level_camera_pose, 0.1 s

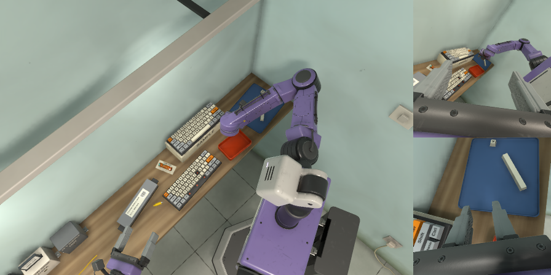R 119 1280 751, 26 72 64, 93 0 -38, 34. L -228 991 166, 34 14 93, 88 -41 -26, 94. Base. Camera 1376, -2 89 45, 100 3 0
R530820438526572564593500462034 L443748291534514593588459474094 B500500500

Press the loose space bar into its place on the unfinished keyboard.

R543822447520572567596500471034
